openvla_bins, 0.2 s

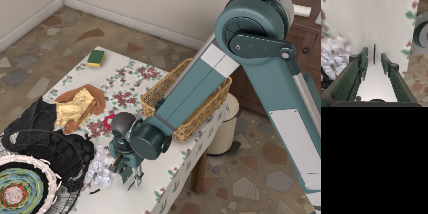R -105 263 1410, 3 68 74, 84 39 -39, 40. Camera 1251, -3 -68 -73

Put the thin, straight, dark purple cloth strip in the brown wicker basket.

128 129 129 128 128 128 62
